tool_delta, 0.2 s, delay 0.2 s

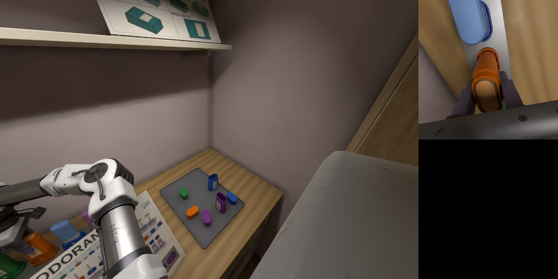R -612 550 228, -1 100 0, 57 1 -82, 35. Base. Head -42 31. Camera 653, 0 51 86, 100 0 0

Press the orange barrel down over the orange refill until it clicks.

R501500525500500500490 B500500500
